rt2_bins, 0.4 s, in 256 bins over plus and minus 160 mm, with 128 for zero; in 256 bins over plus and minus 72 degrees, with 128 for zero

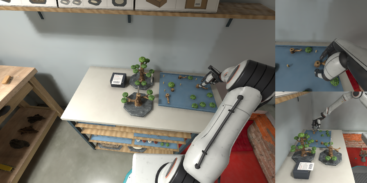R 728 -337 84, 17 33 -93, 85 -53 -3, 27, tips 21 33 177, 22 100 178, 9 62 105, -14 58 93, -31 56 84. Base. Camera 20 156 786, 65 2 -76, 3 -100 0

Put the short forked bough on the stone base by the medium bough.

0 129 127 127 128 128 129 205 128 128 128 128 128 128 128 128 128 128 128 128 128 128 128 128 128 128
